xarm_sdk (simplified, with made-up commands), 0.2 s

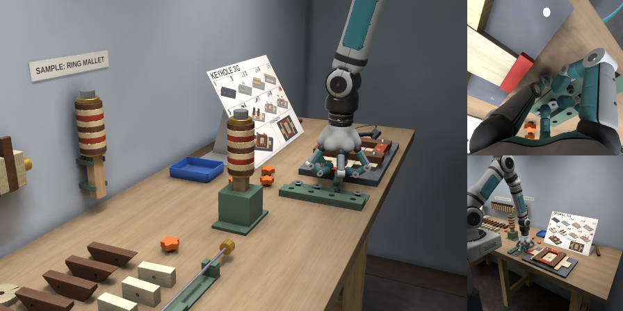R 449 -24 856, 0 0 -100, 27 96 0, 21, tips 0 1 146, 26 -8 108, 16 22 109, -16 22 108, -26 -8 108. Base. Camera 182 1109 1309, 42 -85 -32, -90 -44 -1
arm.set_servo_cartesian([449.4, -24.4, 856.3, 180.0, 0.2, 164.6])
arm.set_gripper_position(115)
arm.move_thumb(0.0, 1.4, 146.3)
arm.move_index(25.7, -8.3, 108.0)
arm.move_middle(15.9, 22.1, 108.7)
arm.move_ring(-16.1, 22.2, 107.8)
arm.move_little(-25.6, -8.5, 107.9)
base.move(0.0, 0.0, 0.0)

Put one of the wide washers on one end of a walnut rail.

arm.set_servo_cartesian([447.0, -26.0, 852.2, 180.1, 0.0, 164.6])
arm.set_gripper_position(141)
arm.move_thumb(0.0, -9.0, 150.8)
arm.move_index(25.5, -8.4, 107.8)
arm.move_middle(15.7, 22.1, 109.1)
arm.move_ring(-16.2, 22.3, 107.7)
arm.move_little(-25.8, -8.4, 108.6)
base.move(-0.1, -0.2, 0.0)
